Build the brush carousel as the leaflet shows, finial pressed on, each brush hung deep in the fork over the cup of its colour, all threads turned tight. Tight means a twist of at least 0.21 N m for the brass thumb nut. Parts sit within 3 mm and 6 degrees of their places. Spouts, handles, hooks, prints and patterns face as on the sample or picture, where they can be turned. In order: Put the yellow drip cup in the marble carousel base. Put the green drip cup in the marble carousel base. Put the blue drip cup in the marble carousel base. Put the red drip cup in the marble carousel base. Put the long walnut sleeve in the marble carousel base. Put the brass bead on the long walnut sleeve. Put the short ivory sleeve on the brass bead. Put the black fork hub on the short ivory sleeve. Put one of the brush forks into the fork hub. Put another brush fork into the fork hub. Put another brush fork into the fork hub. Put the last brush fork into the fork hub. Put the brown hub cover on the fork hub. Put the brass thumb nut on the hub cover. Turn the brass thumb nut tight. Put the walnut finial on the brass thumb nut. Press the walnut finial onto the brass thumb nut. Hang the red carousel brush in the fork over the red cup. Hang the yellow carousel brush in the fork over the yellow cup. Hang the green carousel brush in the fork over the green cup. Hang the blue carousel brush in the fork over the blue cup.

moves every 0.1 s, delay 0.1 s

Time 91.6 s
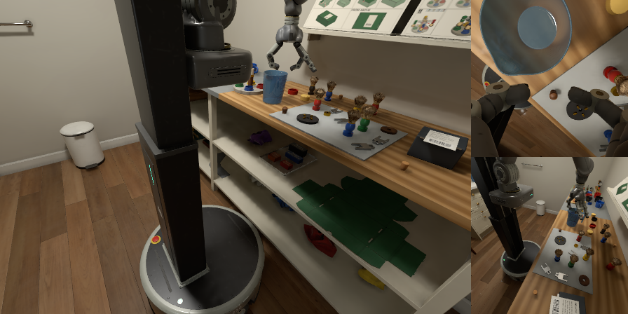C534 R562554506500600501597500476047t500463658i530625657m500534660r470624657e523413449

R526508445499532500500
R526508446500532499500
R526509446500532500500
R525512448499531500500
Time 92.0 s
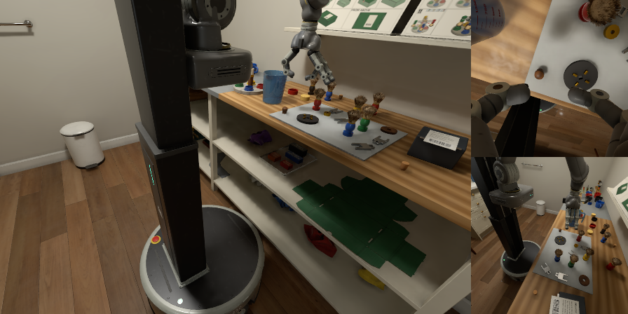C534 R574557482500600501573501432047t500463658i530625657m500534660r470624657e525412442

R521524456499526500500
R516536466499520500500e528516499
R510543480499512499500
R506543490500506499500
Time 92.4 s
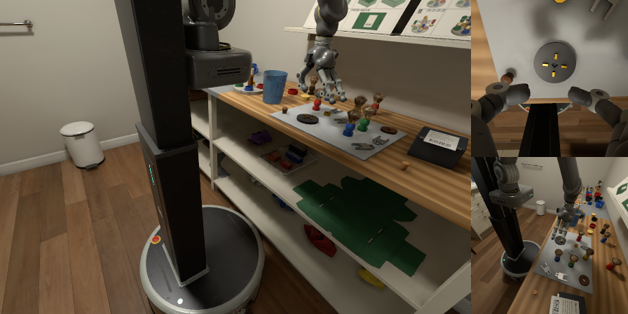C534 R581572466499600500548501413047t500463658i530625657m500534660r470624657e536419442

R502532497
R500520500
R499509501
hold
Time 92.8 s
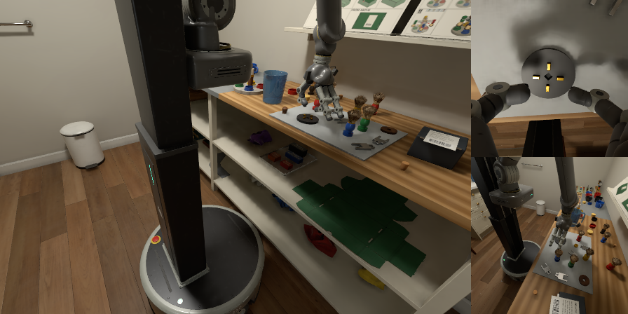C534 R582582466500600501547501412047t500463658i530625657m500534660r470624657e543425445

hold
hold
R500504500
R500509500
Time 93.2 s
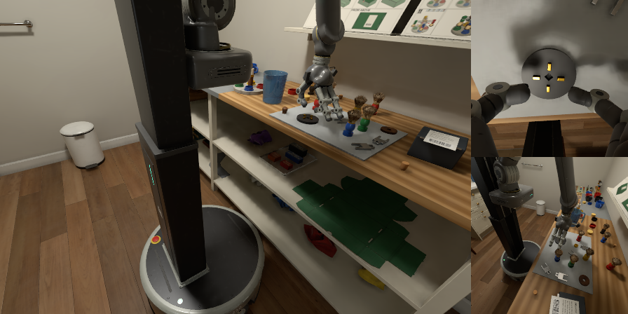C534 R582583466500600501547501412047t500463658i530625657m500534660r470624657e543425445

R501515500
R500518500499501500500
R500515500
R500509501
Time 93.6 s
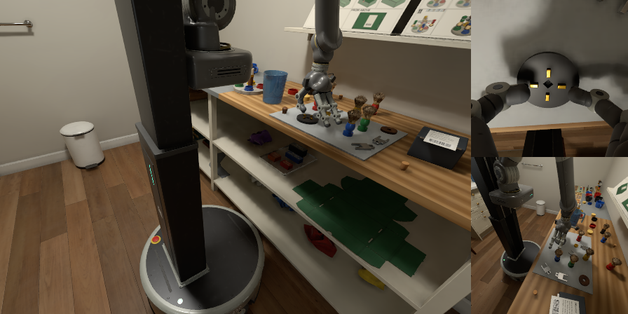C534 R582589466500600500546500411047t500463658i530625657m500534660r470624657e547430448

R500504500
hold
hold
Rt500500501m500496500
Rm500495500
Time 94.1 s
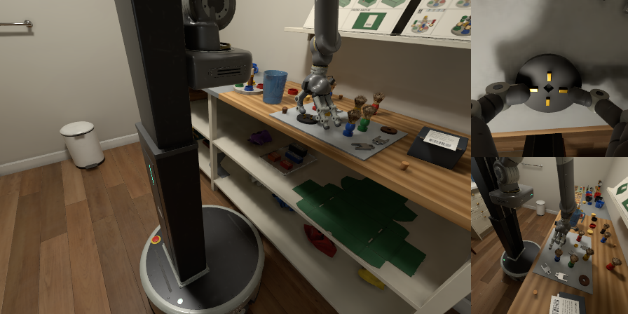C534 R582590466500600500546500411047t500463658i530625657m500534660r470624657e547430449

Rm500495500
Rt500501500m500499500
Rt500504499i500497503m500496498r500497503
Ri500494505r500494505
Rt500504498i500494505m500495498r500494505
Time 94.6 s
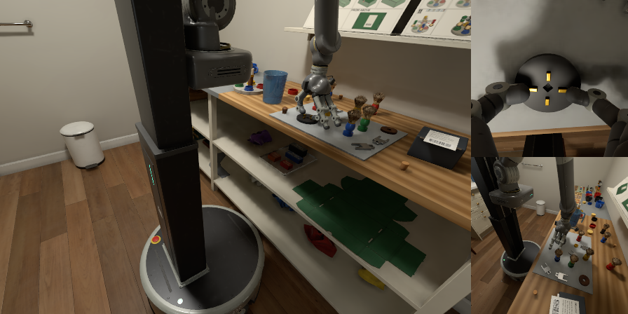C534 R582590466500600500546500411043t500463659i530624658m500531660r470623658e547430449

Ri500495504m500496499r500495504
Ri500494504r500495504
Ri500494504r500495504
Ri500494504m500495499r500495503
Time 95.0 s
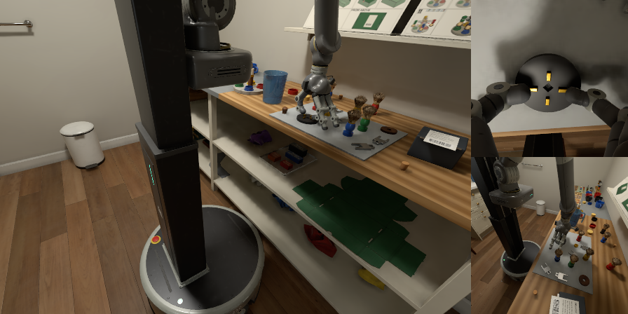C534 R582590466500600500546500411043t500464658i530616664m500530660r470616664e547430449

R500500500t500504498i500493504r500496503
R500494500t500505498i500493505m500494498r500495503
R500486500i500493504m500493498r500493504
R499471502500499500500t500505498i500494504m500492497r500494504
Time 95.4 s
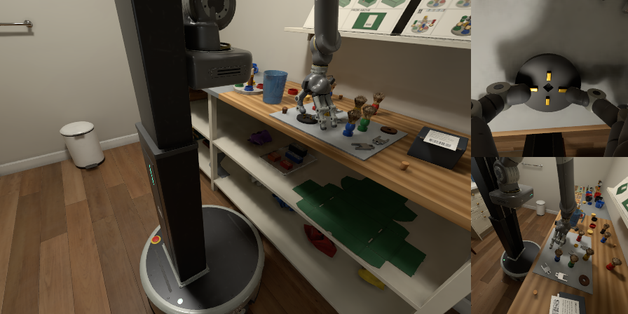C534 R582589466500600500546500411043t500464658i530608669m500531660r470610668e545428448

R498458504t500506498i500492504m500491497r500492504
R494450512500497500500i500493504r500492504
R490449521500495500500i500493503e464473489
R485455533500492501500i500495502m500490496r500494503e468479495
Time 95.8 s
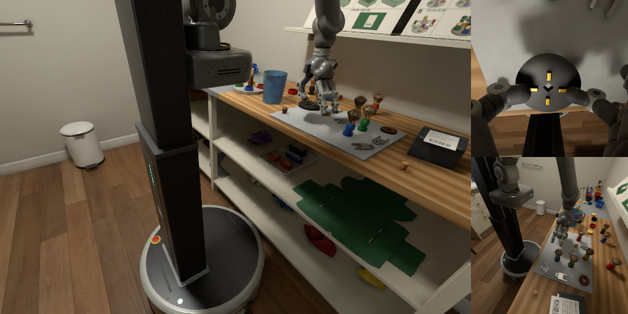C534 R580570470501600500549500413043t500464658i530599674m500531660r470600673e531416443

R480464541500490501500e473486503
R477475549500488501500
R475483552500488500500
R475487553500487500500
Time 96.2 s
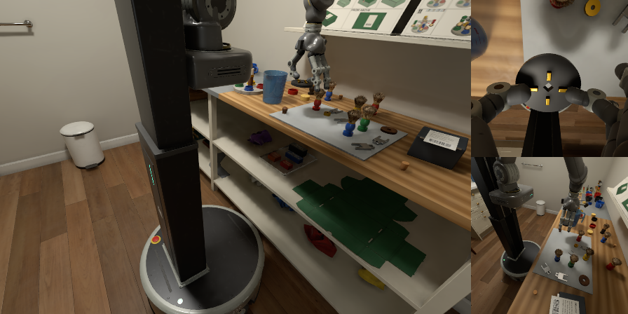C534 R571556488500600500562500422043t500464658i530595675m500531660r470596676e521412447

R474488553500487501500
R474488553500487501500
R475488553500487500500
R474489553501488500500
